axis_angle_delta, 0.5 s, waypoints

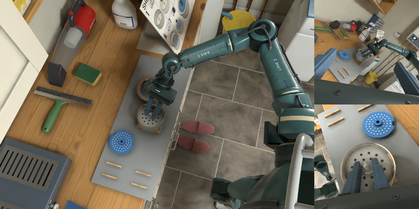R 488 -278 81, 25 64 -72, 93 -37 0, 21. L 430 201 297, 35 -94 -7, -84 -34 42, 110. Base. Camera 354 106 1064, 11 -39 -91, -98 -19 -4

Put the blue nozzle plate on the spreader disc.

right position: 0.0 0.0 0.4; rotation: -0.24 0.30 -0.92 0.6; gripper: 3.2
base: -0.1 0.0 0.0
